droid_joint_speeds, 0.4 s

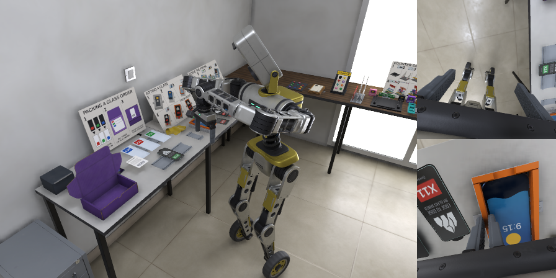R joints 88 55 123 95 94 59 94, 2 -612 45, 0 0 -100, 91 42 0, 9. L joints 110 13 -87 90 -70 97 -102, 403 -5 356, 0 0 -100, 0 -100 0, 110. Torso joints 467. Base. Camera 990 938 1021, -46 -71 -53, -84 54 0

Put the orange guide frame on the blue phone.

[0.00, 0.01, 0.01, -0.01, 0.00, -0.01, 0.00, 0.69, 0.00, 0.00, 0.00, 0.00, 0.00, 0.00, 0.00, 0.00, 0.000, 0.000, 0.000, 0.000]
